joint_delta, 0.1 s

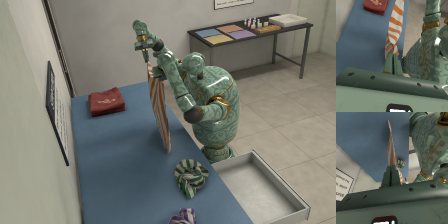R joints 157 42 -92 83 -88 140 -82, 378 -186 1330, 0 38 -93, -100 0 0, 2. L joints 127 37 -52 94 -88 119 -47, 377 102 1322, -1 -67 -75, -100 1 0, 2. Torso joints 248. Base. Camera 749 1520 1986, -23 -83 -51, -94 32 -9

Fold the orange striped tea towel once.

R502506500503499502498498 L502495500500499498505499 B494482500
